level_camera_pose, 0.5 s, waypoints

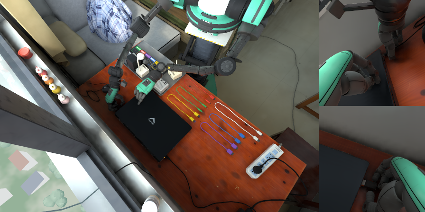R -270 880 386, 28 92 -28, -73 1 -69, 12, tips 17 28 106, 18 66 108, 6 43 74, -10 40 65, -22 39 59. L -148 843 436, -31 90 -31, 64 44 64, 0, tips 14 -55 121, 25 -46 120, 4 -44 119, -13 -51 122, -28 -90 109. Base. Camera 878, -3 91 41, 100 3 0
R432720346528592472427501431012t500500500i500500500m500500500r500500500l500500500 L463711359469590469564544564000t500500500i500500500m500500500r500500500l500500500 B500500500

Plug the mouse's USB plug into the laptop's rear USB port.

R432721347528591471428500430012i499500500r500500501 L463713359470590470563543565000t496511503i502497501m497493505r500499500l501500500
